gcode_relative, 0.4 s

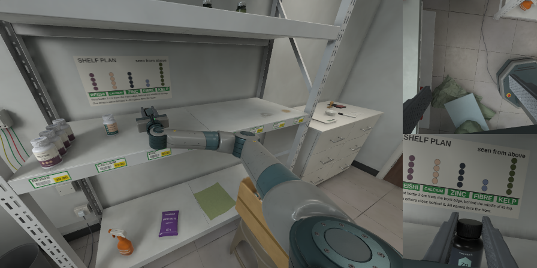R 849 -313 870, 96 -25 14, -25 -97 0, 38. L 503 551 1105, 0 0 -100, 0 -100 0, 128. Base. Head -40 28. Camera 125 -59 1107, 68 -57 -46, -64 -77 0

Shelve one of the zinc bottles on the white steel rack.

T1 G91 G1 X0.1 Y-0.7 Z0.6 A0.0 B0.0 C0.0 S0.3
